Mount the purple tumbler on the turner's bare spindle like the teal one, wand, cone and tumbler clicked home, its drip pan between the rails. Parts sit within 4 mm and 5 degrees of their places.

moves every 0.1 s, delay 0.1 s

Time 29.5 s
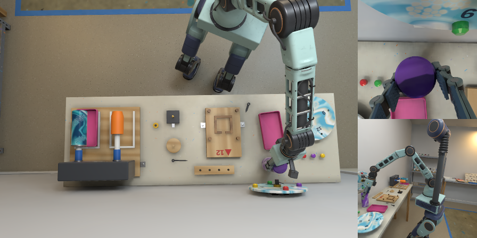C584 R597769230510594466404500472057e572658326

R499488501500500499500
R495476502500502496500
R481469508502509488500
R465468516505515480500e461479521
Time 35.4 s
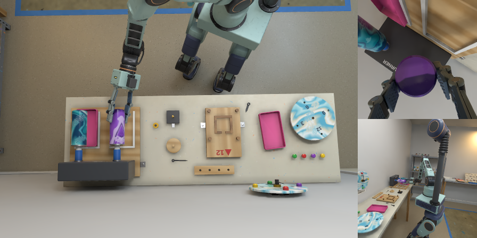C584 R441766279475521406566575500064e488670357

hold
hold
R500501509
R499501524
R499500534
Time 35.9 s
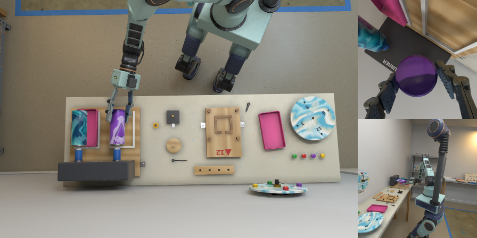C584 R441766280475522406566575500069e488670357

R499500534
R499501523500500500460
R498501508500500500460
R497501498500500500460
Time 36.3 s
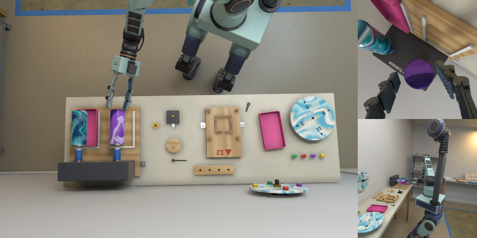C584 R441766294475522406566575500066e487669363

R497501495500499500460
R498500495500500500460
R498500496500500499472
R499501494
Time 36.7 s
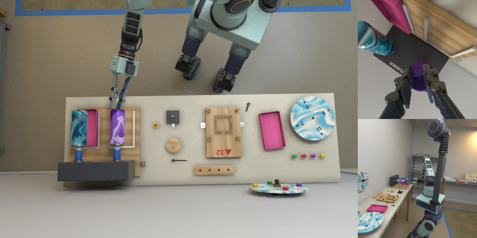C584 R440766293475521406566575500014e486670363

R499501492500500500500
R500501491
hold
hold
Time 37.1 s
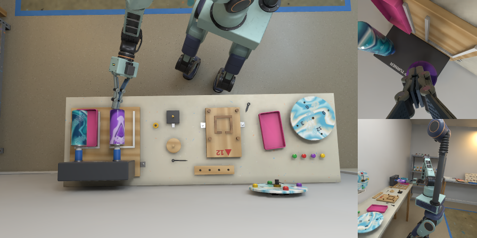C584 R439766292475521406566575499000e486670363

R501501483
R501501475
R501501474
hold
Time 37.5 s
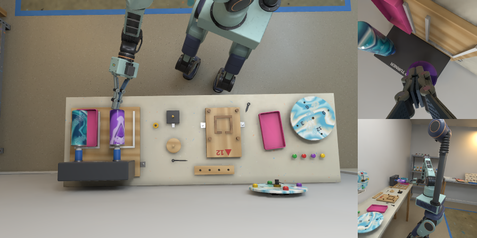C584 R439766292474521406566575499000e486670362

hold
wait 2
R501501488
R503501502501498501510
R511499516505494503500
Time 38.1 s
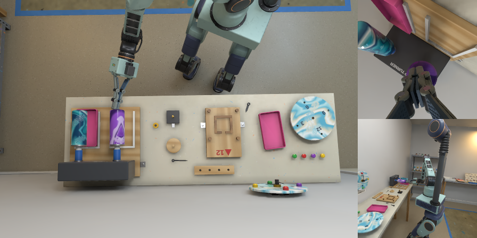C584 R439766292475521406566575499000e486670362

R523495526511489505540
R540488524517484508540
R556486513520479511540
R564486504520477512540
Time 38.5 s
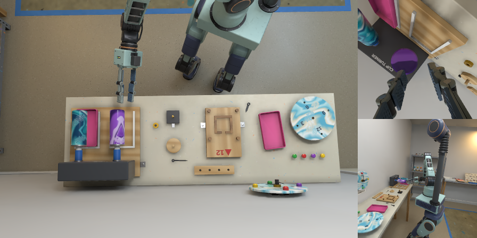C584 R453764300490538408557578526049e494661365

R565487500519476511540
R564488498517476511534
R565490496516476512500
R566493494516475513500
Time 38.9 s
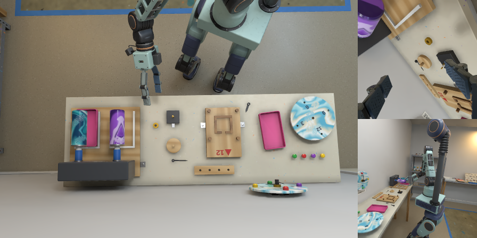C584 R481759299510562422527574562105e518645366

R566495494516474513500
R566498493515474514500
R565500492514474514500
R565503491513473514500
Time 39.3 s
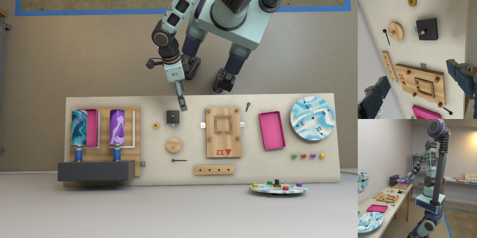C584 R510758296520581445486558580105e540638371

R564507491512473514500
R564509491511473514500
R564510491510473514500
R564511492508473514500
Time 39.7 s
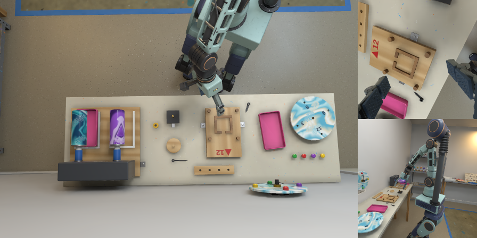C584 R537761292518594470443535575105e549637373

R563511494505474514500
R564510497501473513500
R564510498498474513500
R564510500495473512500
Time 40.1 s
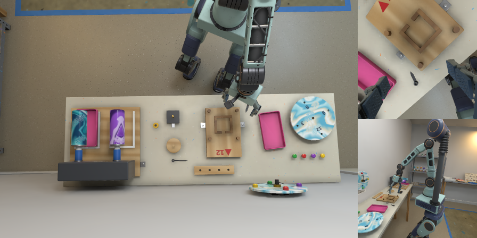C584 R565765289506598481413514547105e552638366

R563511501494472510500
R560512502491472508500
R555513502490473506500
R541511503492479503500
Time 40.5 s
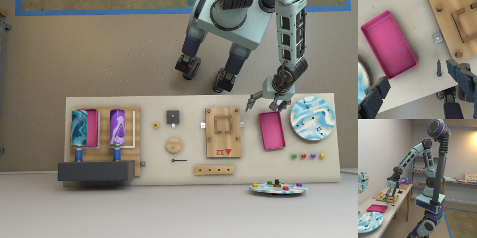C584 R592770288500596472400502507105e559639359

R526507501494486501500
R511503500496493500500
hold
R499500500500500499500
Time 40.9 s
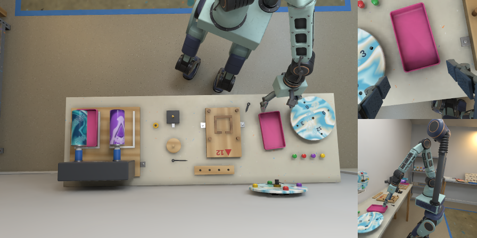C584 R602773289503593464401499489105e565641357

hold
hold
R499511494500499500500
R498522488
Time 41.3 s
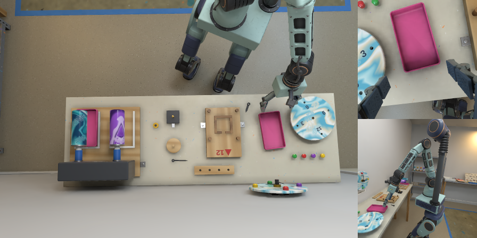C584 R601773288504593464401500489105e564640357

R498530485e513513471
R498531486
R499526489
R501519492
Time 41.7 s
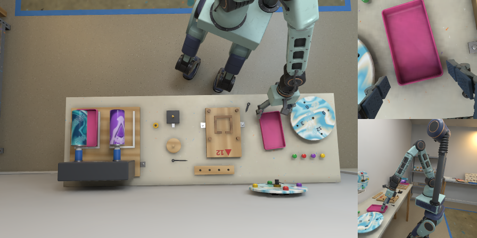C584 R600786282504594465401500488105e570646345

R501509496
R500503499
hold
hold
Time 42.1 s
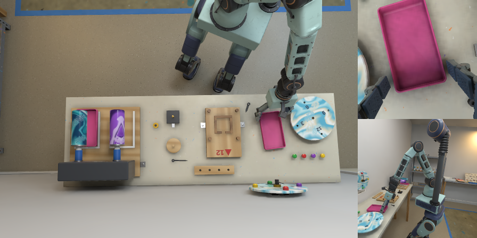C584 R601790281505593465401500488105e575649342

R500500499500500501479
hold
R500500500500500500500
hold
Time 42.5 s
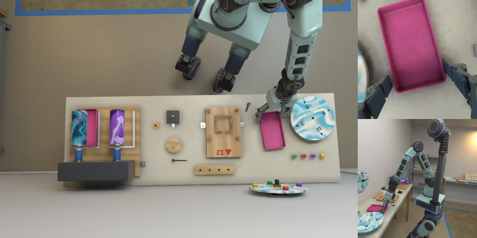C584 R601790280504594465401499488092e575649342

hold
hold
R500498500500500500492
R499488500
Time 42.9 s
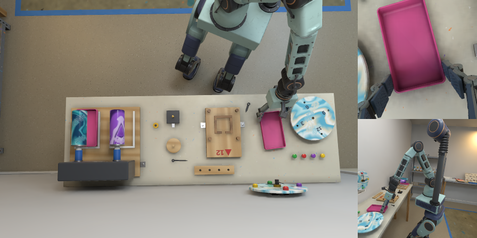C584 R601790281504594465401500488089e575649342

R496477500
R482471501500501499500
R466471502500502499500
R452474504501503500500
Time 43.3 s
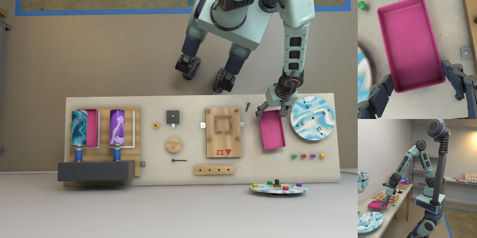C584 R595780281504593464401500489089e566645346

R444480505501503501500
R441487505502503502500
R438492506502504503500
R439495508503504503500
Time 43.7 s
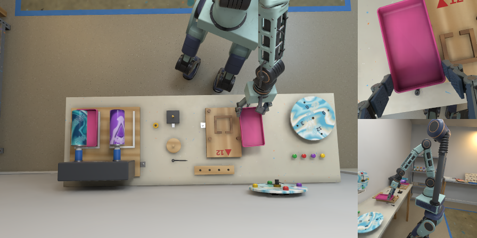C584 R571772284501594466400499494089e553639359

R439495509503503503500
R439495511503503503500
R439496513503503503500
R439496515502503503500
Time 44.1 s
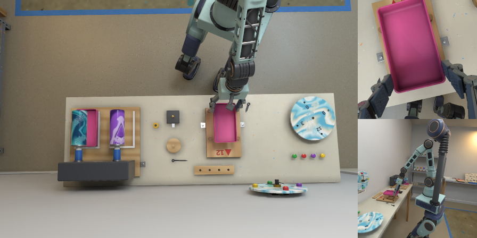C584 R545771289496596471400496498089e548638366

R439496516502502503500
R440497518502502503500
R441497520
R442498522501501502500
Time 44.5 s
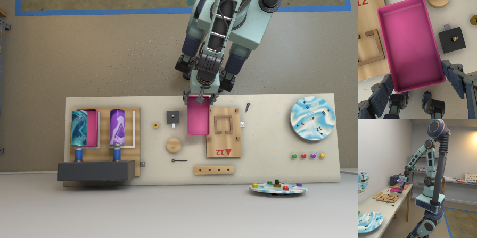C584 R519769297493596474400493502089e545637370

R442499524501501501500
R443500524500501501500
R444500526
R445500526499501501500
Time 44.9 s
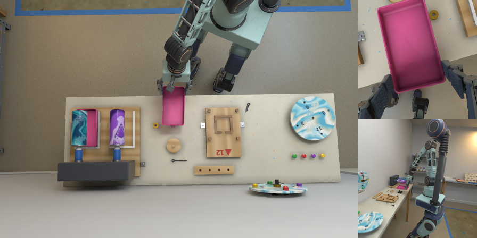C584 R495769308493596474400493503089e539638371

R445501527499501501500
R445502527498500502500
R445503527497500502500
R445506526497499501500
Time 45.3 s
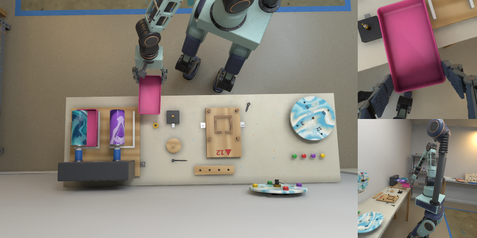C584 R471769320492596472400492503089e529640374

R445510523496499502500
R449516515496499502500
R455520507496498503500e461520504
R467519500497498503500e470518501
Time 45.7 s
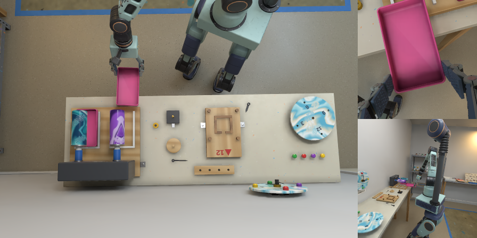C584 R448774328491594466400491501089e512646378

R481513496e481513502
R492506497499500501500e491506501
hold
hold
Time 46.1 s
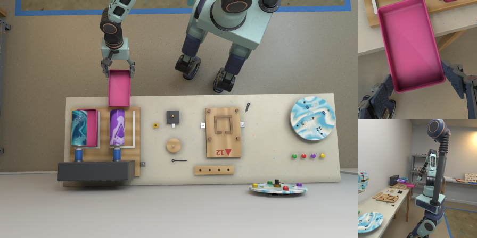C584 R440779328490592463401489500089e502652379

R501500499
hold
hold
R502507496501500500500
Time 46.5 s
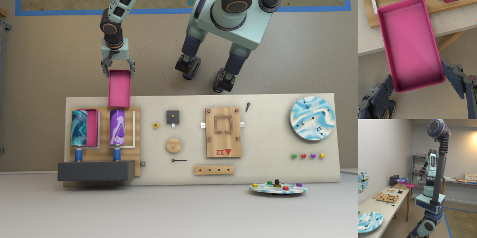C584 R440779328490592463401489500089e502652379

R504513490502499500500
R504511484
R502505481
R503502478
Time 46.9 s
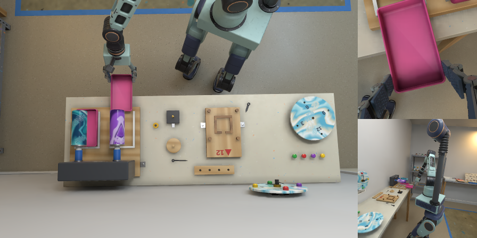C584 R441783323490593465401489499089e500654376

R504501476
R503501475500500497500
R502502474500500493500
R500503473500499493500
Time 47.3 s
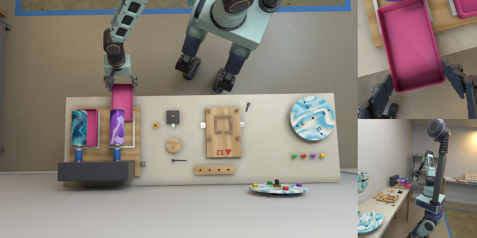C584 R442784312492593465400492500089e499656369

R500503470500499495500
R500502466
R501501463
R501500467
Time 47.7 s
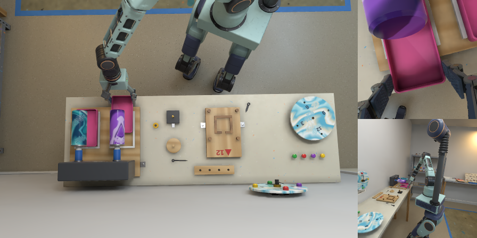C584 R441785299499594465400498500089e495661361

R501501474
R501502480
R501502485
R501501492
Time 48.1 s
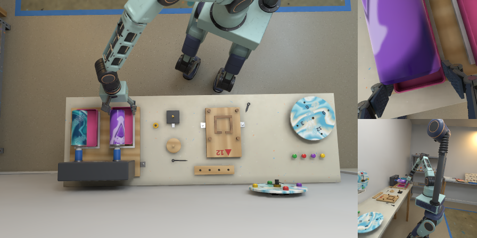C584 R441785288499594465400498500089e495664354

hold
hold
hold
R501501500501500500517
hold
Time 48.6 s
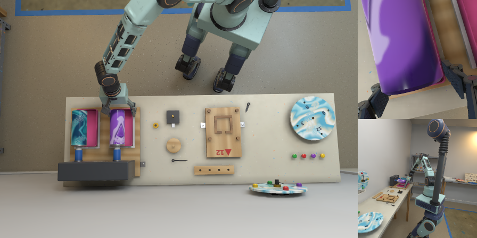C584 R441785286499594465400498500089e495665353

hold
R499500500500500500500
hold
hold
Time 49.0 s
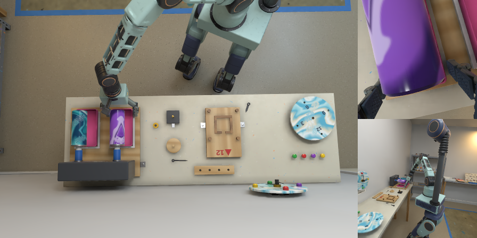C584 R441785286499594465400499500106e495665352

R500495502
R500486506
R500478513
R499473521
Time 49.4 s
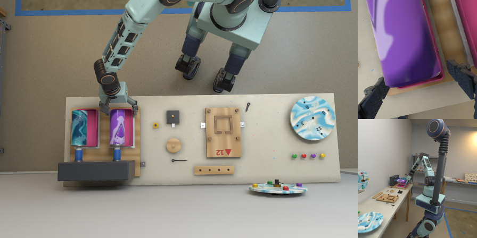C584 R441781288499594465400499500106e496664354

R499473527
R499475531
R500481527
R499487519
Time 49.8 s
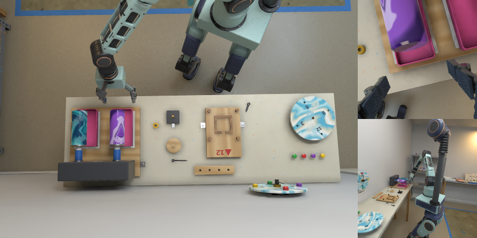C584 R441770300498594465400498500106e502656362

R499493511
R499497504
hold
hold
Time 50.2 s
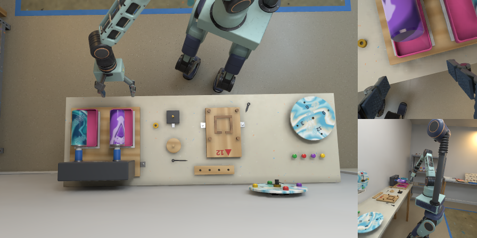C584 R441768304499594465400498499106e504653365

hold
hold
hold
hold
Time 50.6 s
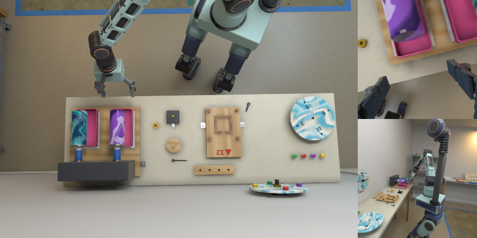C584 R441768304499594466400498499106e504653365

hold
hold
hold
hold
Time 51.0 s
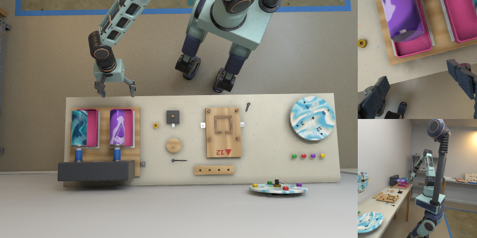C584 R441768304499594466400498499106e504653365

done
